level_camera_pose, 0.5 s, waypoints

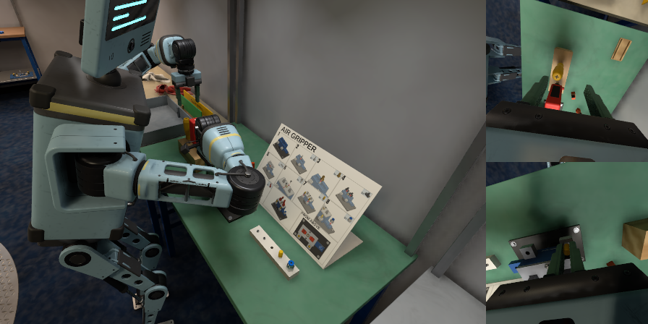R -103 633 786, -1 100 0, -55 0 83, 12. L -216 463 1074, 0 100 0, 84 0 54, 69. Base. Camera 1578, 2 58 81, 100 -3 0
R474658446499600500445500583012 L446616519500600500584500554069 B500500500

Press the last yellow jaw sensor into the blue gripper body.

R475656447499600500445500584028 L446616519500600500584500555069
